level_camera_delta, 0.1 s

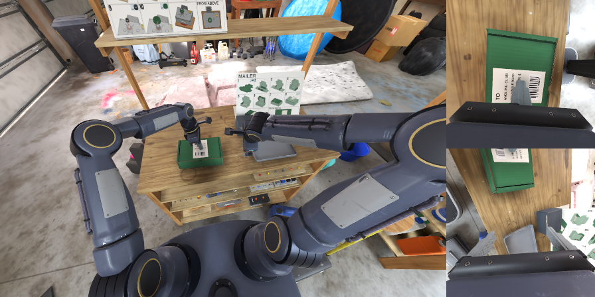R 96 500 435, -6 86 50, -2 -50 86, 110. L -116 601 484, 22 97 -6, 12 -9 -99, 0. Base. Head -12 52. Camera 1561, 0 79 62, 100 0 0

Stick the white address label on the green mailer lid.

R500500501 L500493495501500501501 B500500500
